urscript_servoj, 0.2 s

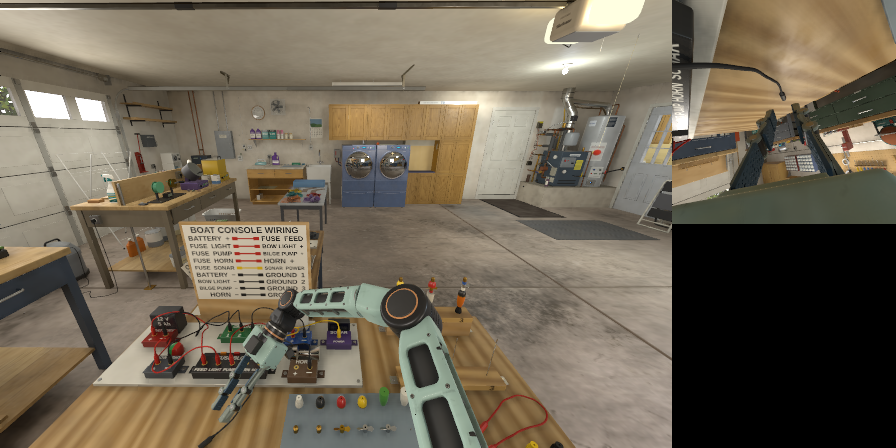R joints 5 74 58 75 -5 68 76, 407 408 66, -60 53 -60, -66 -75 0, 30. Torso joints 324. Base. Camera 13 136 681, 94 1 -34, 1 -100 0
servoj([0.0909, 1.2853, 1.0194, 1.3004, -0.0926, 1.1877, 1.3230])
rq_move(200)
set_torso([0.324])
set_base([0.000, 0.000, 0.0000])

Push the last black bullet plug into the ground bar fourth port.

servoj([0.0861, 1.2954, 1.0098, 1.2985, -0.0964, 1.1774, 1.3132])
